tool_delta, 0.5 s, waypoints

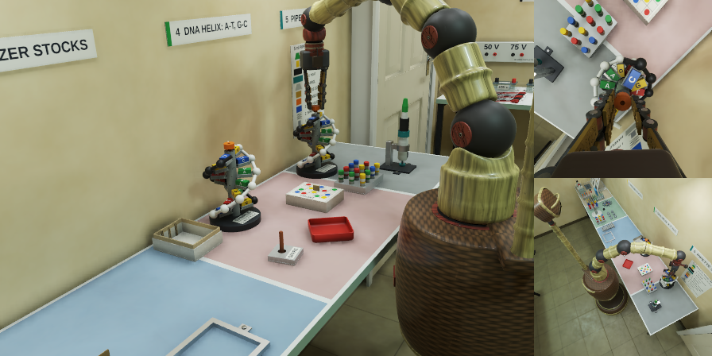R 148 350 1641, 0 100 0, -98 0 -18, 27. Base. Camera 603, -2 35 94, 100 5 0

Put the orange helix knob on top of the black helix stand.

R499499506500500502493
